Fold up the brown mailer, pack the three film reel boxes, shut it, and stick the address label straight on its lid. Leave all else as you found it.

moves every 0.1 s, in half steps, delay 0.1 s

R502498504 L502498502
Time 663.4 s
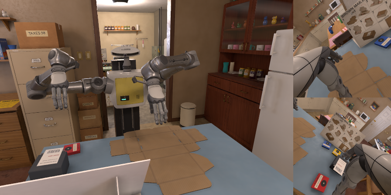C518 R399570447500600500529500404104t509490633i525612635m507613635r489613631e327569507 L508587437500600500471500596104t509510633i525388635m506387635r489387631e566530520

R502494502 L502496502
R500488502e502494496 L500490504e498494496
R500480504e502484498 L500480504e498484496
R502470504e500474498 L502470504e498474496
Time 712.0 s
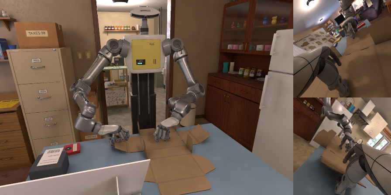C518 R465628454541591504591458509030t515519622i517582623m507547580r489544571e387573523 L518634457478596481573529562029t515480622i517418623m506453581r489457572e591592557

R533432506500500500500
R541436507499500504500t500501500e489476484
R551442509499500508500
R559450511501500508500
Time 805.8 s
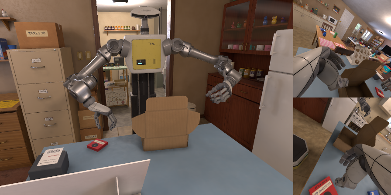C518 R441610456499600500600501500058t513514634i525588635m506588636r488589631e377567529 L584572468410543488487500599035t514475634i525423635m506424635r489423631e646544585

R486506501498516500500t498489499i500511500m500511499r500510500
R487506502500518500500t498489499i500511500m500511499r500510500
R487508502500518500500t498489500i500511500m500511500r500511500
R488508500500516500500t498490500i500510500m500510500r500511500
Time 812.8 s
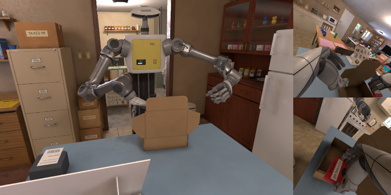C518 R501604463500600501600500503075t511505634i525595635m507596635r488596631e409577512 L584572468410543488487500599035t514475634i525423635m506424635r489423631e646544585

R594508509498486500500t500523499
R588526510498486498500t500523499
R568550508498488498500t500523499
R538574505t500523499
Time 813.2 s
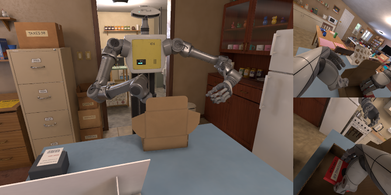C518 R517610464499600500599500512075t511505634i525595635m507596635r488596631e424578508 L584573468410543488487500599035t514475634i525423635m506424635r489423631e646544585

R514590502t500523499
R502596502t500523499
R497582504t499523499
R495550503t499523499i500488500
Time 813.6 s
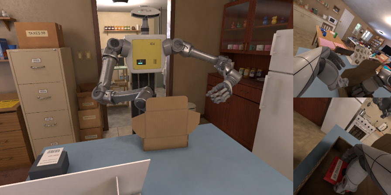C518 R520630464500600500599500513075t511505634i525595635m507596635r488596631e428582512 L584572468410543488487500599035t514475634i525423635m506424635r489423631e646544585

R494526501t499523499m500493500
R496516501t499523499
R496512501t499523499
Rt499523499
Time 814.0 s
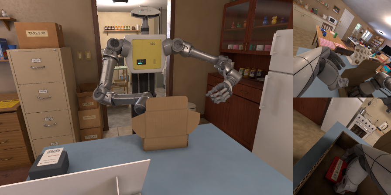C518 R520633464500600500599500512075t511505634i525595635m507596635r488596631e428583513 L584572468410543488487500599035t514475634i525423635m506424635r489423631e646544585

Rt499523499
Rt499523499
Rt499523499
Rt499512500i500494500m500496500r500498500
Rt500501500i499500500m500499500r500500501
Rt500499500i500501500m500501500r500501500
Rr500501500
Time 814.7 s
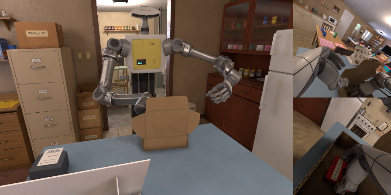C518 R520633464501600500599500512077t511503634i525596635m507597635r488597632e428584513 L584572468410543488487500599035t514475634i525423635m506424635r489423631e646544585

Rt500499500i500501500m500501500r500501500
Ri500501500m500502500r500502500
Rt499496500i500505500m500506500r500505500
Rt499493500i500508500m500510500r500508500
Ri500508500m500512500
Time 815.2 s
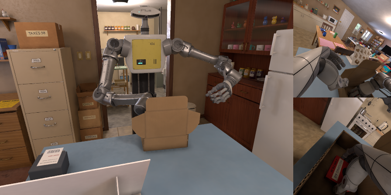C518 R520633464500600500599500512087t510498634i525602635m507601635r488603632e428584514 L584572468410543488487500599035t514475634i525423635m506424635r489423631e646544585

R500500502i500504500m499510500
Rm499507500
Rt500501500
Rm500502500
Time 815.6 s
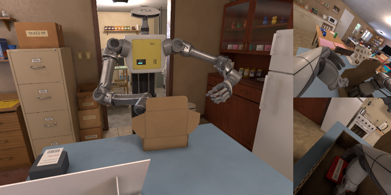C518 R520633464501600500599500512096t510496634i525606635m506610635r488606632e428584514 L584572468410543488487500599035t514475634i525423635m506424635r489423631e646544585

Rm500500501
hold
Rm500498500
Rm500498500
R497474504t500501500i500499500
R497430504t500502500m500499500
R493394503t500506501i500496501m500499500e492476474
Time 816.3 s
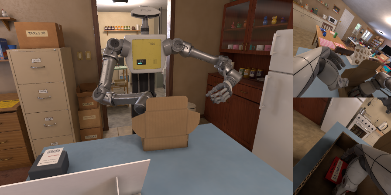C518 R520624464500600499599500512093t510498634i525605635m506609635r488606632e427582512 L584572468410543488487500599035t514475634i525423635m506424635r489423631e646544585

R489384504t500499500i500499500m500497500e491472472
R471392503502506500500t500498500i500501500e476474477
R441408500502514500500e453480490
R413430499502520500500i500501500e434490506
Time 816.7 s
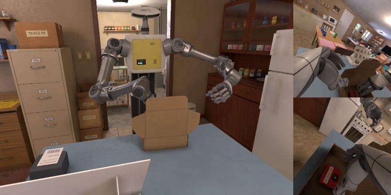C518 R514605464500600499600500507093t510497634i525605636m506606635r488606632e420578509 L584573468410543488487500599035t514475634i525423635m506424635r489423631e646544585

R395452497502526500500
R387464498502528500500
R385470498500530500500
R387470496500530502500
